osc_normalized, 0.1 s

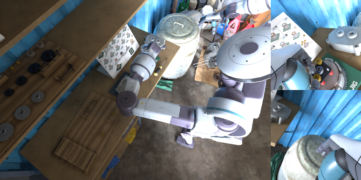R 300 -653 152, -1 0 -100, 94 -35 0, 119, tips 21 -14 152, 30 130 154, 6 130 155. L 661 -205 100, 0 0 -100, -85 53 0, 8, tips 24 -38 133, 26 -78 136, 8 -54 93. Base. Camera 324 556 1185, 23 -37 -90, -89 -44 -5

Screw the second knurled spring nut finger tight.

[0.000, 0.000, 0.000, 0.000, 0.000, 0.000, -1.00, 0.000, 0.000, 0.000, 0.000, 0.000, 0.000, 0.000, 0.000, 0.000, -0.006, 0.001, 0.000, -0.001, 0.003, 0.315, 0.87, 0.000, 0.000, 0.000, 0.000, 0.000, 0.000, 0.000, 0.000, 0.000, 0.000, 0.000, 0.000]
